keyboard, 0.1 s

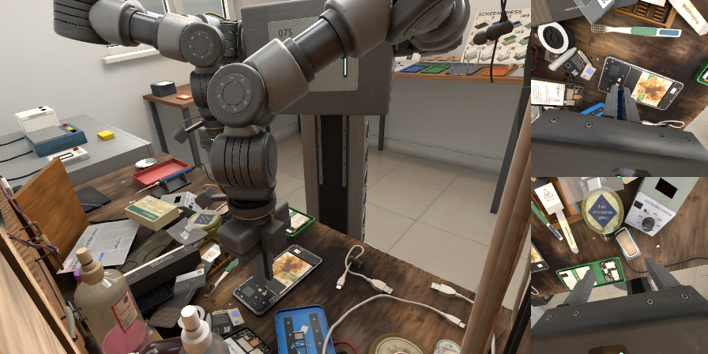R -120 333 636, 0 100 0, -69 0 73, 88. L -47 380 380, 0 100 0, 64 1 77, 8. Base. Camera 425, -5 47 88, 99 11 0

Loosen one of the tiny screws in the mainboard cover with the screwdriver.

L> f1 e6 x8
